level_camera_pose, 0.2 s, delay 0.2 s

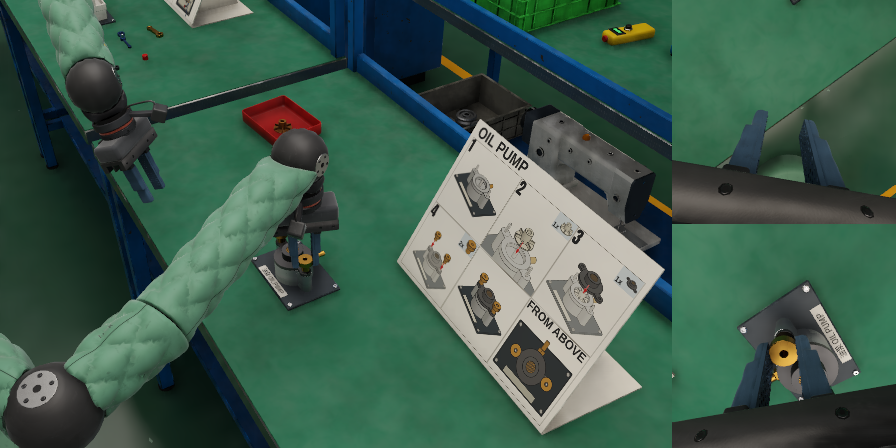R -63 890 1001, 0 100 0, -99 0 -17, 23. L -337 830 1121, 32 94 -10, -31 0 -95, 32. Camera 966, -1 63 78, 100 1 0
R484722500500600500401500483023 L416707530532594490469500405032

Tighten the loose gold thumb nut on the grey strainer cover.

R484723500500600500401500514000
